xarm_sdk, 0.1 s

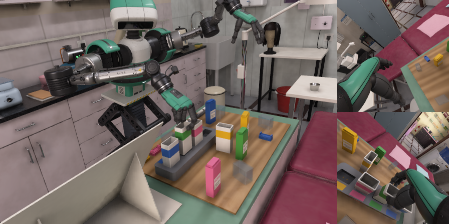R 546 -287 150, 0 -1 -100, 100 1 0, 29, tips 15 25 124, 24 69 125, 7 69 125, -10 43 55, -22 42 51. L 584 168 365, 1 -1 -100, -100 0 -1, 96, tips 15 12 123, 21 -106 124, 4 -106 125, -13 -107 122, -28 -104 102. Base. Camera 997 -918 546, -58 71 -40, 79 60 -9
right.set_servo_cartesian([545.9, -286.9, 149.8, 180.0, 0.6, 90.5])
right.set_gripper_position(253)
right.move_thumb(15.3, 25.5, 124.0)
right.move_index(23.7, 69.1, 125.2)
right.move_middle(6.6, 69.1, 124.8)
right.move_ring(-9.9, 43.0, 55.5)
right.move_little(-21.7, 41.5, 50.6)
left.set_servo_cartesian([584.3, 168.0, 364.6, -179.7, -0.4, -90.0])
left.set_gripper_position(850)
left.move_thumb(15.1, 12.0, 123.1)
left.move_index(21.1, -105.7, 124.2)
left.move_middle(4.0, -106.3, 125.3)
left.move_ring(-12.5, -106.9, 121.6)
left.move_little(-28.1, -104.4, 102.2)
base.move(0.0, 0.0, 0.0)

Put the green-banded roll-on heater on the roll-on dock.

right.set_servo_cartesian([545.6, -287.2, 145.7, 179.9, 0.9, 90.4])
right.set_gripper_position(121)
right.move_thumb(17.2, 45.9, 118.0)
right.move_index(22.5, 58.2, 122.4)
right.move_middle(6.0, 58.2, 121.0)
right.move_ring(-10.3, 42.5, 55.7)
right.move_little(-20.9, 40.8, 51.2)
left.set_servo_cartesian([583.9, 167.9, 364.8, -179.7, -0.4, -90.0])
